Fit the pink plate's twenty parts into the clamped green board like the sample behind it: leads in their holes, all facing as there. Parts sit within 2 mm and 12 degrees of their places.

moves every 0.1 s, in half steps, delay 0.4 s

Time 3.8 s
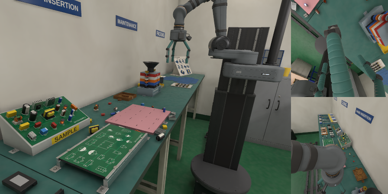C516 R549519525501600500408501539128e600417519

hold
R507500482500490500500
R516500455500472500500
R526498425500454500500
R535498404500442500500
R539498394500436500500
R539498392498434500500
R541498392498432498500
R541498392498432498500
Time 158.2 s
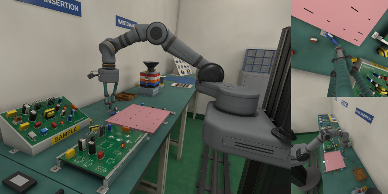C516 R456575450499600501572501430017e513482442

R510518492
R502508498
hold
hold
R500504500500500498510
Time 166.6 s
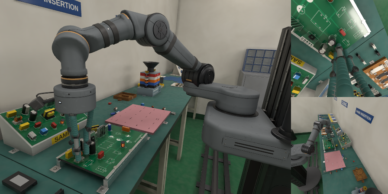C516 R455573353500600501592500462022e502486386

R483478597500492498500
R483494607500490498527e497496562
R481500611500492500500e503500568
R481500609500492500500
R481500611500490500500
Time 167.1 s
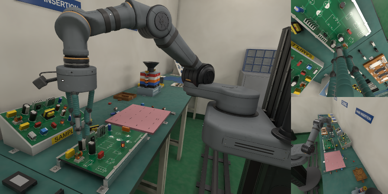C516 R453562363499600501594501465022e504480391

R479502609500490500500
R479500611500492500500
R481500611502492500500
R481500611502490500500
R481500609500490500500
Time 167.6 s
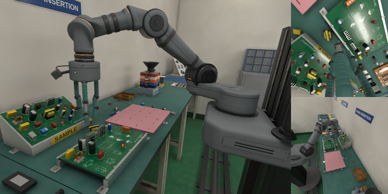C516 R448562393500600500596500473048e504479409

R481502609500492500500
R483510601502492500500
R487530571502494500500
R490550541
R495556518
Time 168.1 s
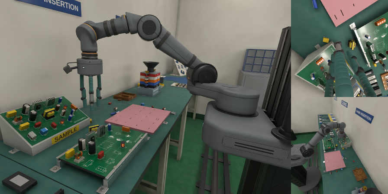C516 R442562423501600499598499482049e500481424

R498548504500500502500
R500526498
R500508500
R500500498
hold
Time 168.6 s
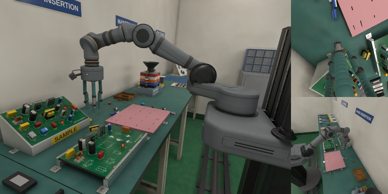C516 R439573437501600499599499485049e496488433

R500502498e504508502
R494514494
R485526489
R485536489
R494538494
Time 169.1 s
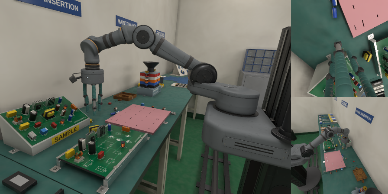C516 R439575437500600499599499485049e497489433

R500524500
R502510502
hold
hold
hold
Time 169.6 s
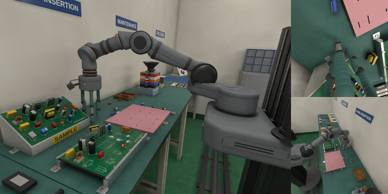C516 R437583435501600499599499485049e494494432

R500500500500498500486
hold
R500500500500500500500
hold
hold
hold
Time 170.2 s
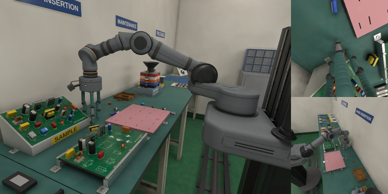C516 R437583435501600499599499486045e494495432

hold
hold
R500500500500500500514
hold
hold
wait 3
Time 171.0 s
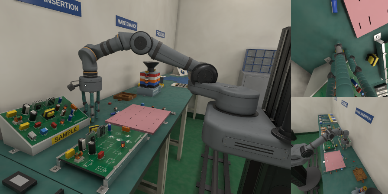C516 R437583435501600499599499486039e494495432

R500496500
R500486500
R500476500
R500470500
R500474500498496504500
R502480500495490516500
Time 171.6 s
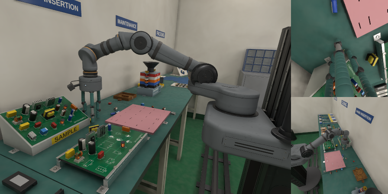C516 R437583435501600499599499486049e494494432

R506488502493484526488
R510492502492482532500
R510496498490480537500
R508500498492478538500
R510502500494478538500
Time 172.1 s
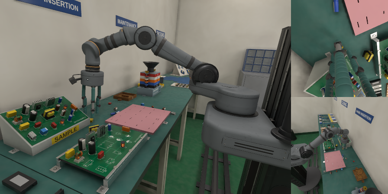C516 R437576435493600497599507491049e498489433

R510502500494480538500
R510502502494480540500
R510502502498482540500
R512502503500482540500
R512502501500482540500
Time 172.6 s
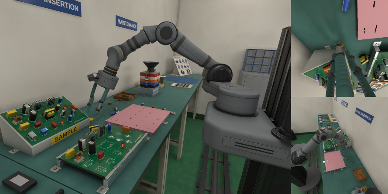C516 R440576435462591486591540508037e520483441

R508502502500486534500
hold
hold
hold
hold
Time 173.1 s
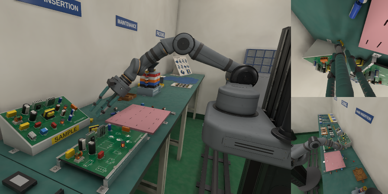C516 R443577435435572476569570521037e540493443

hold
R494502498501504486500
R490504496505510470500
R484504497506512464500
R484504497508514462500
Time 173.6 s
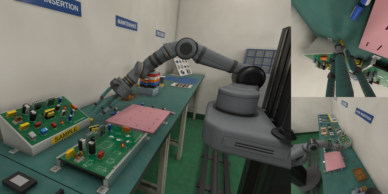C516 R443576435432569474565573522037e544498443

R486504495510514461500
R486504493512516461500
R486508497512516463500
R486510501512516465500
R488520503511512475500
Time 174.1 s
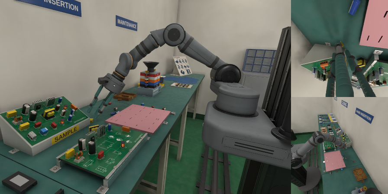C516 R440577434452586483584551518037e528484443

R490528500e467528488
R494522500502502498500
R498510502500502500491
hold
R498502498
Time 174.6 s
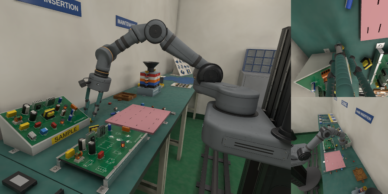C516 R436581434476597496596524511037e508483435

R500500498
hold
hold
R500500500500500500507
hold
